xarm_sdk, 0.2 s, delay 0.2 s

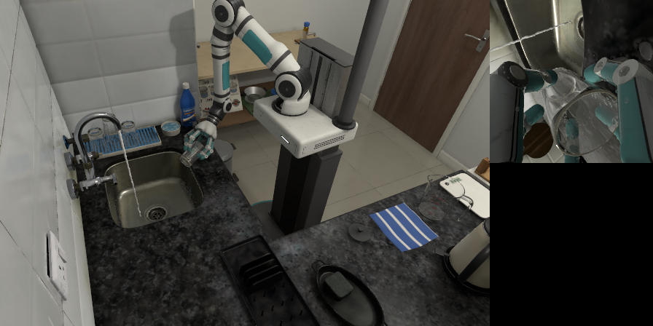R 409 -181 883, 72 35 -59, -58 77 -25, 65, tips 0 -39 146, 39 -16 146, 22 36 146, -23 33 146, -42 -13 146. Base. Camera 797 886 1804, -39 -64 -66, -87 49 5
arm.set_servo_cartesian([409.3, -181.0, 882.7, -157.0, 50.0, -125.1])
arm.set_gripper_position(347)
arm.move_thumb(0.0, -39.2, 146.3)
arm.move_index(38.7, -16.5, 145.6)
arm.move_middle(22.2, 35.7, 145.8)
arm.move_ring(-22.7, 32.5, 145.8)
arm.move_little(-42.4, -13.3, 145.6)
base.move(0.0, 0.0, 0.0)

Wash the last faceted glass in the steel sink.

arm.set_servo_cartesian([409.5, -181.2, 887.1, -157.1, 50.0, -125.1])
arm.set_gripper_position(532)
arm.move_thumb(0.0, -59.2, 146.9)
arm.move_index(63.4, -19.2, 146.0)
arm.move_middle(35.5, 49.0, 147.0)
arm.move_ring(-34.6, 47.2, 147.0)
arm.move_little(-59.8, -19.2, 147.0)
